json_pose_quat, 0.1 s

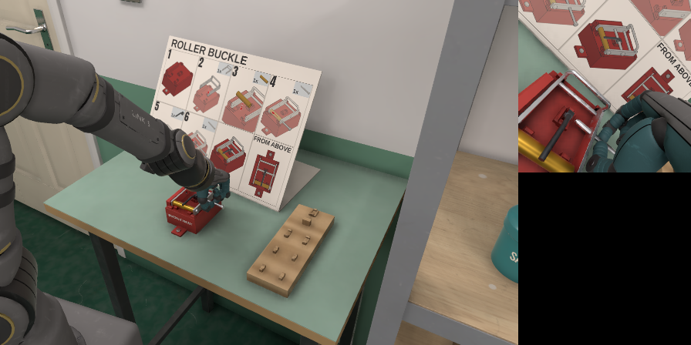R 449 -106 38, 0 1 -100, 95 -30 -1, 0, tips 15 31 89, 16 44 92, 6 37 55. Base. Camera -126 -399 573, 77 27 -58, 33 -95 0
{"arm": {"position": [0.449, -0.106, 0.038], "rotation": [0.005, -0.807, -0.590, -0.003], "gripper": 0.000, "thumb": [0.015, 0.031, 0.089], "index": [0.016, 0.044, 0.092], "middle": [0.006, 0.037, 0.055]}, "base": [0.000, 0.000, 0.000]}

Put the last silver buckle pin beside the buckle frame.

{"arm": {"position": [0.449, -0.102, 0.038], "thumb": [0.016, 0.034, 0.088], "index": [0.017, 0.040, 0.090], "middle": [0.006, 0.038, 0.054]}}
